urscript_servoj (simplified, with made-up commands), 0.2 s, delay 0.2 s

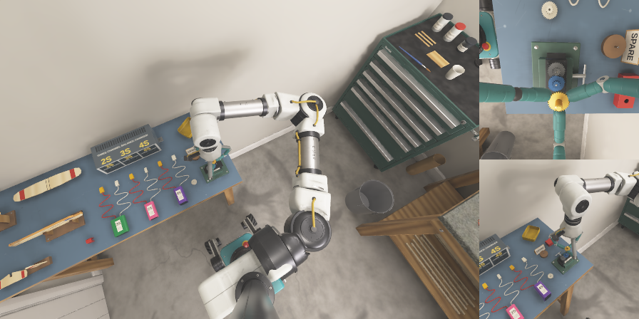R joints 97 42 -77 115 -87 101 -75, 446 -95 69, 4 1 -100, 84 -54 3, 19, tips 0 -16 167, 13 9 167, -13 8 167. Torso joints 253. Camera 136 -36 891, 31 -18 -93, -51 -86 0
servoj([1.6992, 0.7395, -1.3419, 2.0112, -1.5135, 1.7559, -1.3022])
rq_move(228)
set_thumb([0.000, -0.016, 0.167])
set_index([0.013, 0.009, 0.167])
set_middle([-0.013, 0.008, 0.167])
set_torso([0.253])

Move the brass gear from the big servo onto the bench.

servoj([1.6859, 0.5994, -1.3819, 1.9956, -1.6750, 1.6360, -1.3898])
rq_move(249)
set_thumb([0.000, -0.010, 0.164])
set_index([0.007, 0.004, 0.163])
set_middle([-0.006, 0.004, 0.163])
